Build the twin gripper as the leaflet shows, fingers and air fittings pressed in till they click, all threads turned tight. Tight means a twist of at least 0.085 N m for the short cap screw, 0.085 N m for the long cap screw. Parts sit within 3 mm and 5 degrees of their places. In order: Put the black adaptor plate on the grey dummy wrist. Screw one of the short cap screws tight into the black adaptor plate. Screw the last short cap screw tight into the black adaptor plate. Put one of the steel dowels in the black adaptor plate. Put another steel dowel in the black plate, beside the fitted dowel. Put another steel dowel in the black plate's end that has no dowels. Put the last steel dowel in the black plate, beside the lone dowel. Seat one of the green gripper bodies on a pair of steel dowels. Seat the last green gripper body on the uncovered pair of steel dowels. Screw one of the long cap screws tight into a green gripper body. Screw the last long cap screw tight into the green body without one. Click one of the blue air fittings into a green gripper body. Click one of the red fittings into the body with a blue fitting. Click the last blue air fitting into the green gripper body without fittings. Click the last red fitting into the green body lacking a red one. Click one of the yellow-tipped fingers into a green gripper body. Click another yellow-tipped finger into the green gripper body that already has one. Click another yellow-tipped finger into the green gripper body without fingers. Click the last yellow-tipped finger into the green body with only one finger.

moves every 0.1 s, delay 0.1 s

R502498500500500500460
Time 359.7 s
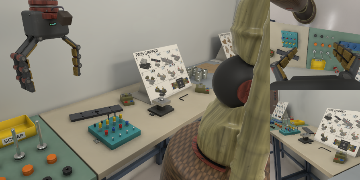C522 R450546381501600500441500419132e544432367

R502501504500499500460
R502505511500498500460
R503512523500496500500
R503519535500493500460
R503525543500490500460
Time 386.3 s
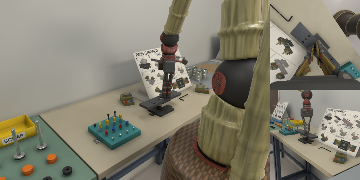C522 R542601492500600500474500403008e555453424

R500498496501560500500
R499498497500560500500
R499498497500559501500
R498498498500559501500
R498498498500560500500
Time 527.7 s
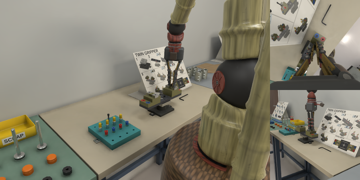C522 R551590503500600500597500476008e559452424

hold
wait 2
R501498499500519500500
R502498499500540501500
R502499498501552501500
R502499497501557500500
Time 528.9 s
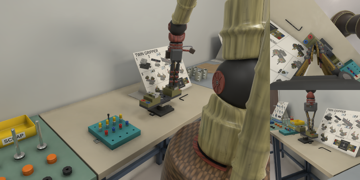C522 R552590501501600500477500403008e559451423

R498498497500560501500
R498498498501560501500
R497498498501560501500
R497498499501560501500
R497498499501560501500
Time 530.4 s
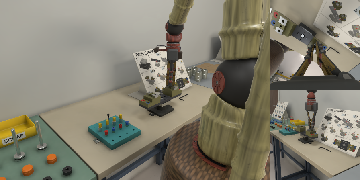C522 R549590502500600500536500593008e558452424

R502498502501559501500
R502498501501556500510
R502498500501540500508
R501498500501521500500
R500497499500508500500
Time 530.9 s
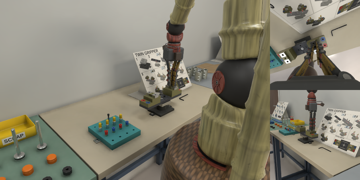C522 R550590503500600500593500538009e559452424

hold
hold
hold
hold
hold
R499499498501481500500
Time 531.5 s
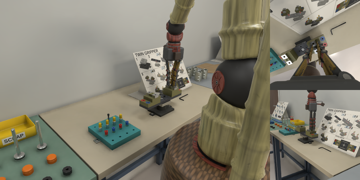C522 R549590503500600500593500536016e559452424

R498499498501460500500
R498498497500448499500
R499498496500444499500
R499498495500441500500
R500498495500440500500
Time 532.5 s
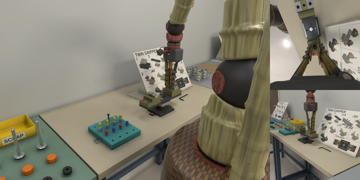C522 R549590501500600501421500561016e559451422

R503499497500441499500
R503498497500441499500
R504498498500441499500
R504498499500440499500
R503499500499440500500
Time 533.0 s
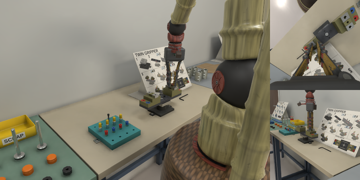C522 R551590500500600500409500458016e559451422

R502498501499441500500
R502499501500441499500
R502498502501441499500
R501498501500441500500
R501497502500440500500
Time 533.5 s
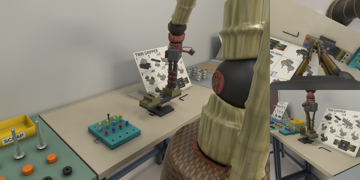C522 R552590502500600500495500400016e560452423

R500498502500440500500
R499498502501441500500
R498498501501444500484
R499498500500460499500
R500498499500479499500
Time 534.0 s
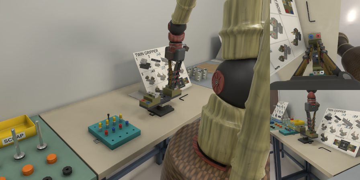C522 R551590503500600500576499434016e559452424

R500499499500492500500
hold
hold
hold
hold
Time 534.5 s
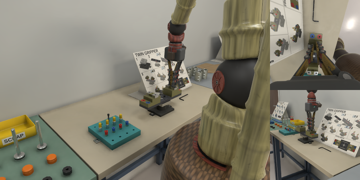C522 R551590503500600500578499438009e559452424

hold
R500497498501520500500
R501497498501540500500
R501497497501552501500
R501497497501557501500
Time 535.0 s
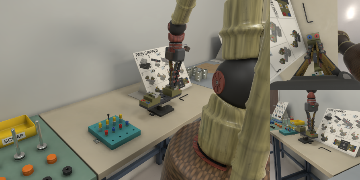C522 R552590502501600500541500409008e560452424

R500497496500560501500
R499498497500561501500
R498498497501561501500
R498498497501560501500
R497497498501560501500
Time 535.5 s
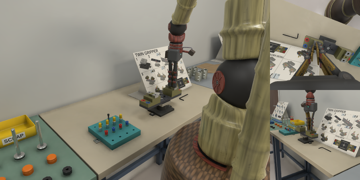C522 R551590500501600500430500428008e559451423

R497497498500560501500
R497497499501561501500
R496497500501561501500
R497498500501560501500
R497498501501560501500
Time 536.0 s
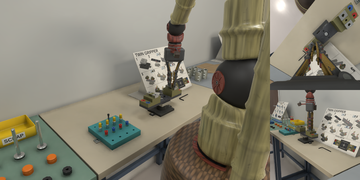C522 R550590500501600499402501519008e559451422

R497497502501560501500
R498497502501560501500
R498497503501561501500
R499497503501561500500
R500497503502560500500
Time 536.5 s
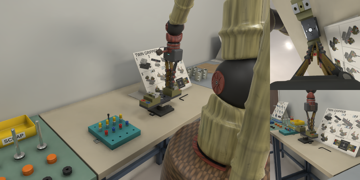C522 R548590501500600499472501596008e558452423

R500497503502560500500
R501497503501560500500
R502497502501560500500
R502497502501560500500
R502497501501556500510
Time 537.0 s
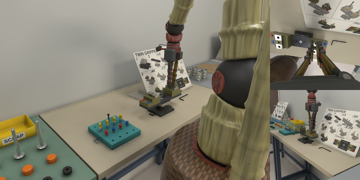C522 R549590503500600499573500569008e558452424

R502497500501540500508
R501497499501521500500
R500497499501508500500
hold
R500498498
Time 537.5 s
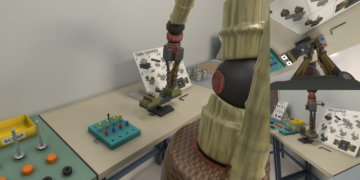C522 R549590503500600500594500535016e559452424

hold
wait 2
R500498498500481500500
R499498497500460500500
R498498496500448499500
R498499496500444499500
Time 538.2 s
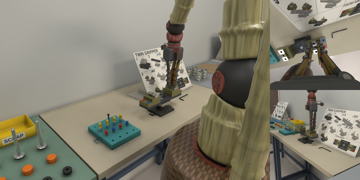C522 R549590503500600500567500575016e558452424

R499499496500441500500
R500498495500440500500
R501498495500441500500
R501498495500441499500
R502498496500441499500
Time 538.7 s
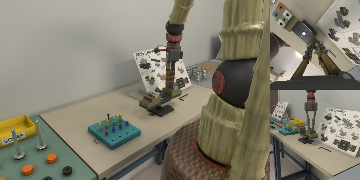C522 R549590501500600500476500597016e558451423

R502498496500440500500
R503498497500440500500
R503498497500441499500
R503498498500441499500
R503499498500441499500
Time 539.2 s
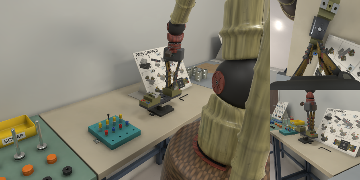C522 R550590500500600500403500523016e559451422

R504499499500440500500
R503498500500440500500
R503498501500441499500
R502498501500441499500
R502498501500441499500
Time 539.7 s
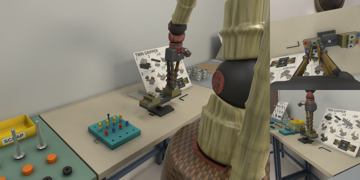C522 R551590501500600500435500424016e560451423

R501498502500440499500
R501498502500440500500
R500498502500441500500
R499498502501441500500
R498498501501444500484
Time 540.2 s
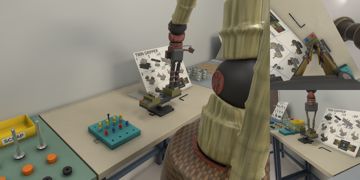C522 R551590503500600500547500412016e560452424

R499498500500460499500
R500498499500479499500
R500499499500492500500
hold
R499498499
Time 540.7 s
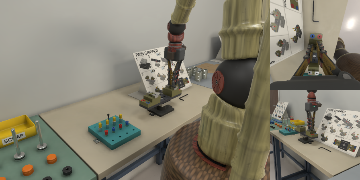C522 R551590503500600500578500437009e559452424

R499498499
hold
hold
R500498498501520501500
R501498497501540501500
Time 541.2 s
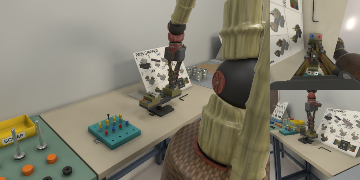C522 R551590503500600500576499435008e559452424

R501498497500552501500
R500498497500557500500
R499498496500560500500
R499498496500561501500
R498498497501561501500
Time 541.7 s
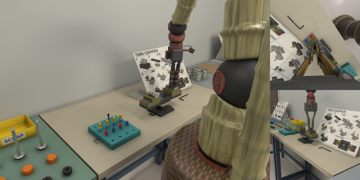C522 R552590501501600500477500403008e559452423

R498498497501560501500
R497498498501560501500
R497498498501560501500
R496498499501560501500
R496498500501560501500
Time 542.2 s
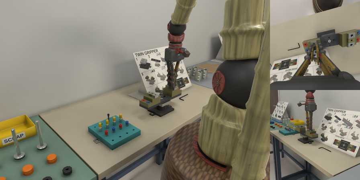C522 R551590500501600500406501465008e559451422

R497498501501561502500
R497498501501561501500
R497498502501560501500
R498498502501560501500
R498498503502560501500
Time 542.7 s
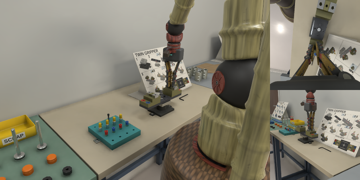C522 R549590500501600499426501567007e558452423

R499498503502560500500
R500498503501561500500
R501498503501561501500
R501498502501560500500
R502498502501560500500
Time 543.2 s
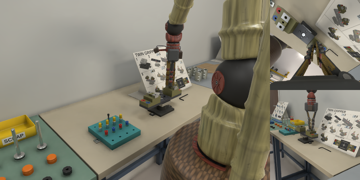C522 R548590502500600499526501597008e558452424

R502498501501560500500
R503498501501556500510
R502498500501539500508
R501497499501521500500
R500497499500508499500
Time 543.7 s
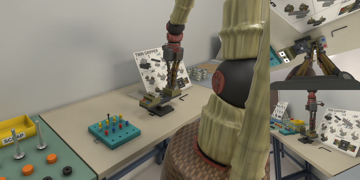C522 R549590503500600500593500537010e559452424

R500498498500502499500
R500499499
hold
hold
hold
R499498498500481500500
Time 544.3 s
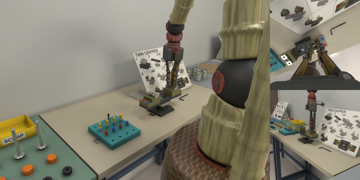C522 R549590503500600500593500536016e559452424

R498498497500460500500
R498498496500448500500
R499498496500443500500
R499498495500441500500
R500499495500441500500
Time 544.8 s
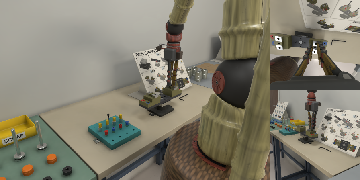C522 R549590502500600500539500592016e558452423

R500499495500441499500
R501498496500441499500
R502497496500440500500
R503498496500440500500
R503498496500441500500
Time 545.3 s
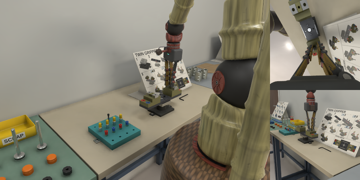C522 R549590501500600500428500570016e559451422

R503499497500441499500
R503499498500441499500
R503499499500440499500
R504498499500440500500
R504498500500441500500
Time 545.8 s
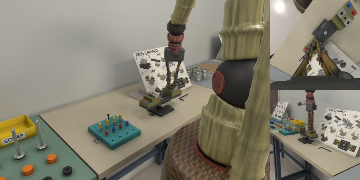C522 R550590500500600500402500479016e559451422

R503498500500441499500
R502498501500441499500
R501498501500441499500
R501498502500440500500
R501498502500440500500
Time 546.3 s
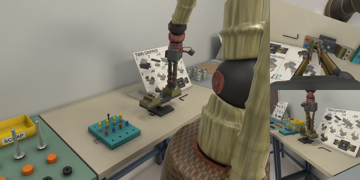C522 R552590502500600500484500401016e560452423

R500498502500441500500
R499498502501441499500
R498498501501444499484
R499498500500460500500
R500498499500479500500
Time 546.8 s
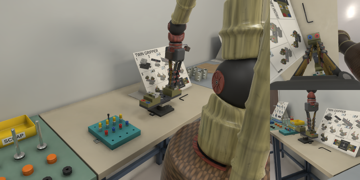C522 R551590503500600500573500432016e559452424

R500498499500492500500
hold
hold
hold
hold
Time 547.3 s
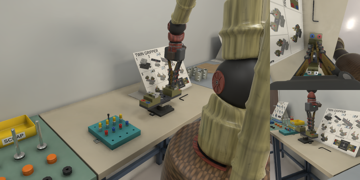C522 R551590503500600500578499437008e559452424

hold
R500499499501520500500
R501499498501540501500
R501499497501552501500
R501499497500557501500
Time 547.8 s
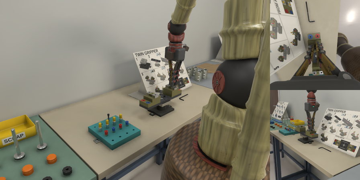C522 R552590502500600500550500413007e560452423

R500499497500560501500
R499499497500561501500
R498499497501561500500
R498499497501560500500
R497499498501560501500
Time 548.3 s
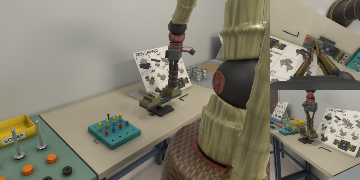C522 R552590501501600500447501415007e559451423

R497499498501560501500
R497499499501560501500
R497499500501560501500
R497499500501561501500
R497499501501561501500
